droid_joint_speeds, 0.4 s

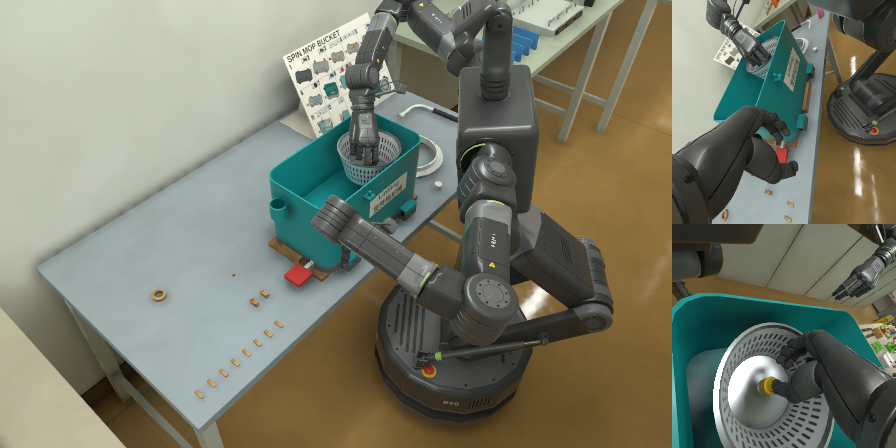R joints 123 41 -116 126 -57 39 143, 326 -45 882, 0 0 -100, -23 97 0, 24, tips 15 27 125, 24 67 125, 7 67 125, -10 40 66, -22 39 59. L joints 114 91 -95 118 126 -80 -59, 330 328 925, 0 0 -100, -7 100 0, 40, tips 15 -19 125, 24 -74 125, 6 -74 125, -10 -40 66, -21 -39 59. Torso joints 194. Base. Camera 217 1160 1848, 12 -70 -71, -99 -16 0

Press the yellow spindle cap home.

[-0.05, -0.01, -0.05, 0.00, -0.06, -0.05, 0.00, 0.75, 0.000, 0.000, 0.000, 0.000, 0.000, 0.000, 0.000, 0.000, 0.000, 0.000, 0.000, 0.000, 0.000, 0.000, 0.000, 0.00, 0.00, 0.00, 0.00, 0.00, 0.00, 0.00, 0.58, 0.000, 0.000, 0.000, 0.000, 0.000, 0.000, 0.000, 0.000, 0.000, 0.000, 0.000, 0.000, 0.000, 0.000, 0.000, 0.000, 0.000, 0.000, 0.000]
